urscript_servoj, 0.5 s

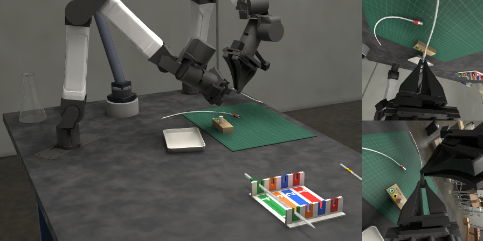R joints 39 8 128 -13 67 97, 345 64 114, 36 78 -51, 53 28 80, 11. L joints 23 14 95 66 55 -79, 357 107 100, -15 -56 -81, 97 -23 -2, 8. Camera 1194 -1382 581, -54 78 -32, 82 57 -2
servoj([0.6739, 0.1360, 2.2427, -0.2203, 1.1713, 1.6882]) # right
rq_move(218) # right
servoj([0.3943, 0.2419, 1.6510, 1.1547, 0.9523, -1.3737]) # left
rq_move(226) # left

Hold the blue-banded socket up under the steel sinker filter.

servoj([0.6703, 0.1301, 2.2367, -0.1509, 1.1534, 1.9287]) # right
rq_move(228) # right
servoj([0.3970, 0.2419, 1.6509, 1.1515, 0.9460, -1.3734]) # left
rq_move(255) # left
